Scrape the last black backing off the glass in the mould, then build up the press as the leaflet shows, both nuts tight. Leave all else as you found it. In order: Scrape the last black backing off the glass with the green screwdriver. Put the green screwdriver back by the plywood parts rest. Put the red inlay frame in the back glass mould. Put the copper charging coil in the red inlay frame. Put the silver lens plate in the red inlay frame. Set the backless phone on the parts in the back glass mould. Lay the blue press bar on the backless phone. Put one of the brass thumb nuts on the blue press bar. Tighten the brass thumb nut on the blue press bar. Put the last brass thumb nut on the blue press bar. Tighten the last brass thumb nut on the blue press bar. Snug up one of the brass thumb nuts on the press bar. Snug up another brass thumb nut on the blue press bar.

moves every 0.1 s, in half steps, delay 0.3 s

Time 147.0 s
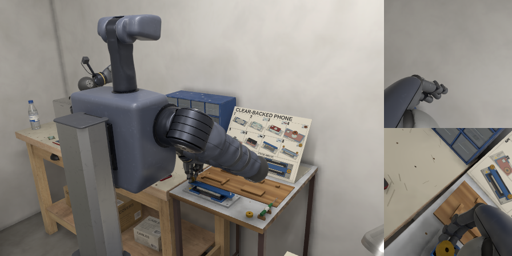C519 R491663561500600500543500590018t513530624i524562625m506564625r490543556l478541551e546619490 L424544616597483515518513402096t515512623i521394624m504394625r487393622l472396602e407632570

hold
hold
hold
R500500500500500500500
hold
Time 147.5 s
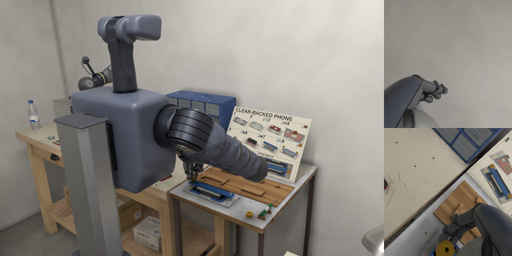C519 R491663561500600500543500590018t513530624i524562625m506564625r490543556l478541551e546619490 L424544616597483515518514402096t515512623i521394624m504394625r487393622l472396602e407632570

hold
Rt513537482i497481492
Rt513536484i497482493m499481491
R500500500500506500500t506518494i498491497m499491496
R500498498500514500500t499500500i499500500m500500501
R502498498500520500500t500499500i499502500m500502500
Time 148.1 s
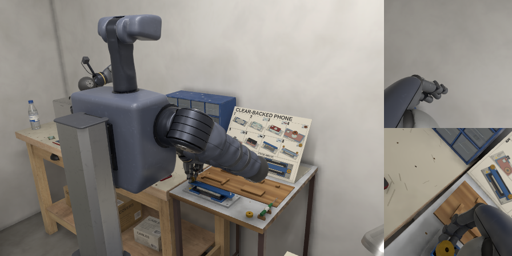C519 R491663561500600500542500591018t514530624i524562625m506564625r490543556l478541551e546619490 L424544616597483515518514402096t515512623i521394624m504394625r487393622l472396602e407632570

R502500500500522500500t501497500i499503500m500502500
R502500498500516500500t501497500i500503500m500503499
Rt502492500i500508500m500508500r500498502l500499502
R500500500i500510500r500499504l500499503
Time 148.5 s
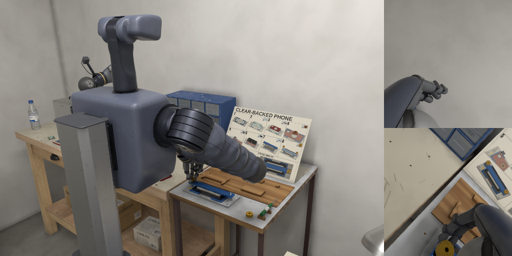C519 R491663561500600501552500586023t512527624i524565625m506566626r490543556l478541551e544621491 L424544616597483515518513402096t515512623i521394624m504394625r487393622l472396602e407632570

Ri500506500r500497505l501498506
Rt501499500r500499506l500500504
Ri500499500l500500502
Rr500501503l500500502
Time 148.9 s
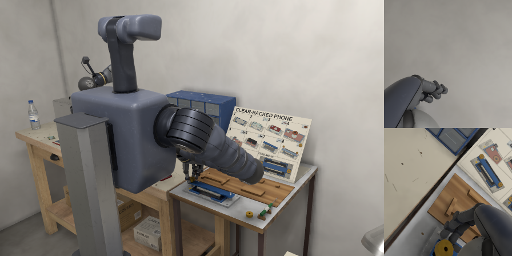C519 R491663560500600501556500583039t514520624i524574625m506573626r490542559l478540553e543621491 L424544616597483515518514403096t515512623i521394624m504394625r487393622l472396602e407632570

Rr500500502
Rr500500502
R500488500l501500501
R500472500l501500501
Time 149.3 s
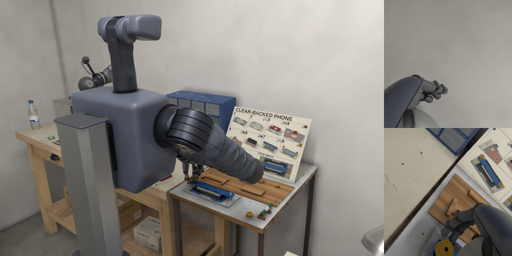C519 R491663560500600501556500583039t515520624i524574625m506574626r490541564l478540558e543621491 L424544616597483515518514403096t515512623i521394624m504394625r487393622l472396602e407632570

R515472483500496500500
R536484459498490500500l500499501e548484460
R556494440498486500500e566478435
R567500429500484500500e573474413
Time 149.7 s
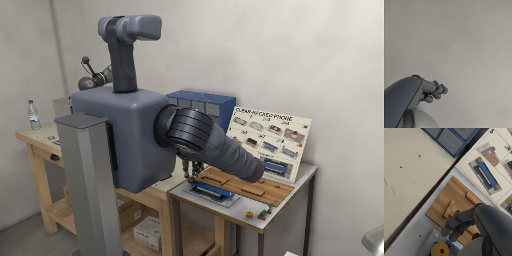C519 R493659559500600501555499584039t515520624i524574625m506574626r490541566l479540559e545620490 L424544616597483515518513402096t515512623i521394624m504394625r487393622l472396602e407632570

R571502423500482500500e572470397
R569502423500482500500e566462387
R569500425500482500500e557454382
R569500425500482500500e547446378
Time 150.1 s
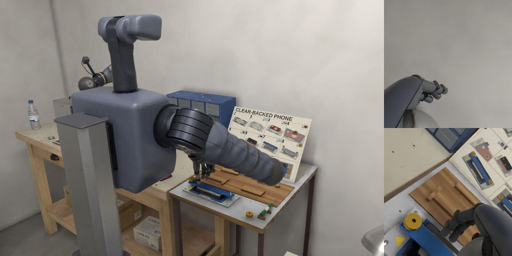C519 R507658545500600500544500590039t515520624i524574625m506574626r490541566l479539559e560614472 L425544616597483515518514402096t515512623i521394624m504394625r487393622l472396602e407632570

R569502425500482500500e535440377
R571502425498482500500e525432375
R571502423498482500500e511426375
R569500423500482500500e499420380
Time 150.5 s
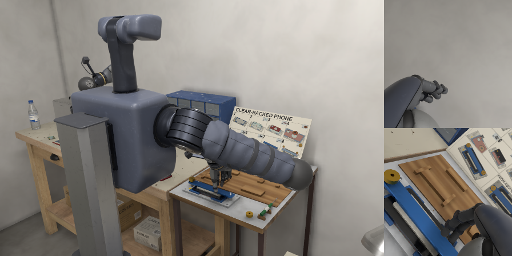C519 R522658528500600501531499595039t515520624i524574625m506574626r490541566l479539559e571603446 L424544616597483515518514402096t515512623i521394624m504394625r487393622l472396602e407632570

R567510425500484502500
R563524431500486502500
R552532446500490500500
R533536467
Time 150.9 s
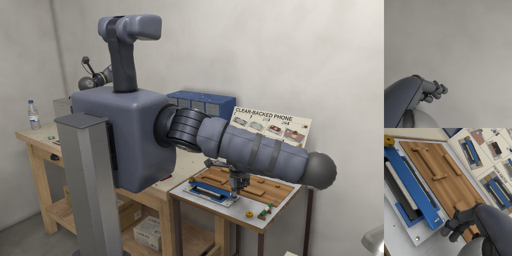C519 R537659511500600500518500598039t515520624i524574625m506574626r490541566l479539559e571586420 L424544616597483515518514402096t515512623i521394624m504394625r487393622l472396602e407632570

R515528485
R506512496
hold
hold
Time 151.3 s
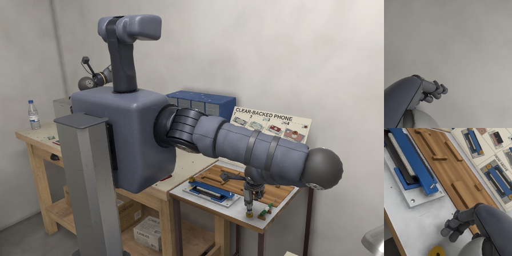C519 R545666503500600500514500599039t515520624i524574625m506574626r490541566l479539559e568582412 L425544616597483515518514403096t515512623i521394624m504394625r487393622l472396602e407632570

R500502500
R498510500
R498520500
R500522500
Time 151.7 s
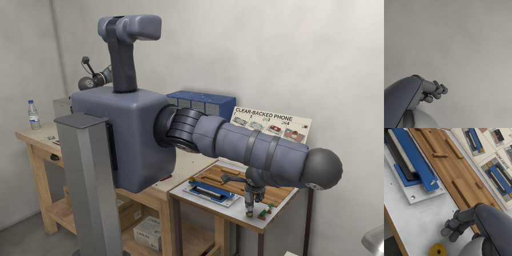C519 R546667503500600500514500599039t515520624i524574625m506574626r490541566l479539559e568582412 L424544616597483515518514403096t515512623i521394624m504394625r487393622l472396602e407632570

R500520500
hold
hold
R498500500
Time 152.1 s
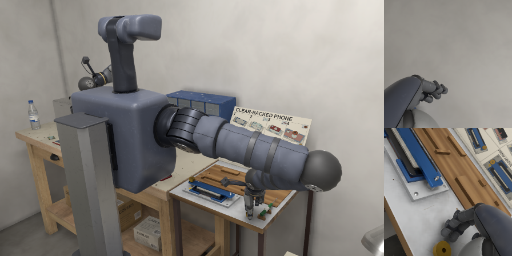C519 R546671503500600500514500599039t515520624i524574625m506574626r490541566l479539559e569584413 L424544616597483515518514403096t515512623i521394624m504394625r487393622l472396602e407632570

hold
R500500500t500504500i500495500m500495499
Rm500494499
Rt500504500i500494500m500495500
Rt500504500i500494500m500496500
Ri500494500m500496500
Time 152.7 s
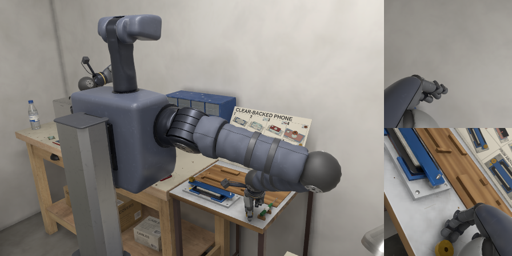C519 R546672503500600500514500599035t515522624i524571626m506571625r490541566l479539559e569584413 L424544616597483515518514403096t515512623i521394624m504394625r487393622l472396602e407632570

Rt500503500i500494500m500495500
Rt500504500i500494500m500495500
Rt500499500i499500499m500495500
Rt500503499i499497499m500499499
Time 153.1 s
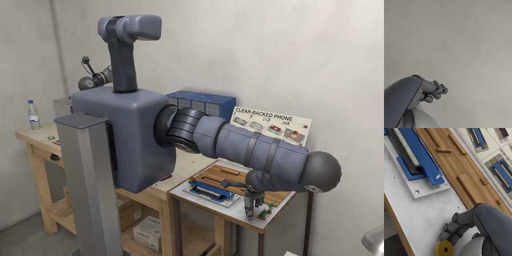C519 R546672503500600500514500599024t515526624i524564626m506566625r490541566l479539559e569584413 L424544616597483515518514403096t515512623i521394624m504394625r487393622l472396602e407632570

Rt501509498i499495499m500498499r500500499l500501499
Rt501513497i499494498m500497498r500500497l501500497
Rt501511498l501501497
Rt502511498i499494498m500495498r500500497
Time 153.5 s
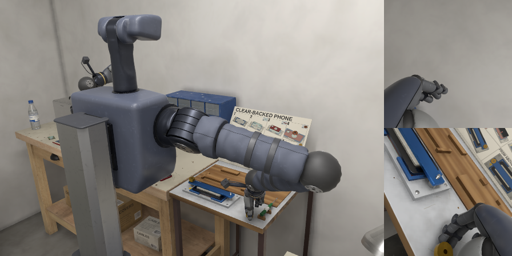C519 R546672503500600500514500599023t515525624i524562625m506563625r490541566l479539559e569584413 L424544616597483515518514403096t515512623i521394624m504394625r487393622l472396602e407632570

Rr500500497l501500498
Ri499493499l500500498
Rt501511497r500500497l500500498
Ri499493498l500500498
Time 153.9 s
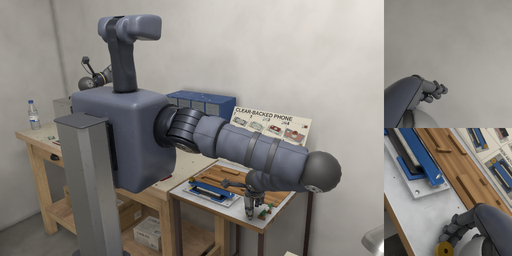C519 R546672503500600500514500599021t515527624i524562625m506563625r490541562l479540556e569584413 L424544616597483515518514403096t515512623i521394624m504394625r487393622l472396602e407632570

R500496500t501512497r500501497l500501498
R498478504l500501498
R494456510r499501498
R487438525500502500500t502513497m500495498l500501499
